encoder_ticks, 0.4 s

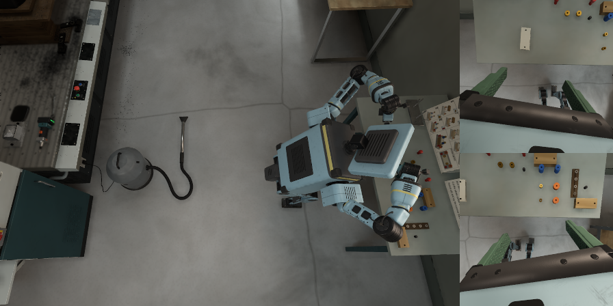R joints 15 139 59 118 128 -81 50, 393 -187 359, 36 0 -93, 21 -97 8, 110. L joints 154 45 -73 118 -69 108 -115, 398 192 357, 36 0 -93, -21 -97 -8, 110. Torso joints 360. Base. Camera -540 -511 1793, 0 35 -94, 100 -4 -2
2215,3634,2720,3394,3499,1130,2619,110,3803,2564,1219,3394,1263,3277,736,110,360,0,0,2048

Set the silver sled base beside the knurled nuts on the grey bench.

2214,3635,2720,3393,3499,1131,2619,110,3803,2564,1219,3394,1263,3277,735,110,360,63,8,2045
